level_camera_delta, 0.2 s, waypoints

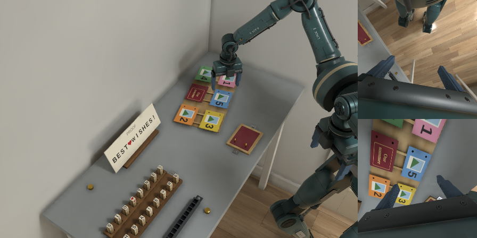R 192 1040 1203, 1 100 0, 97 -1 24, 95. L 411 836 647, 0 100 0, 32 0 -95, 110. Base. Camera 1155, 0 72 69, 100 0 0

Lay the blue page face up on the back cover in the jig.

R499515514501546500500 L500500500 B500500500
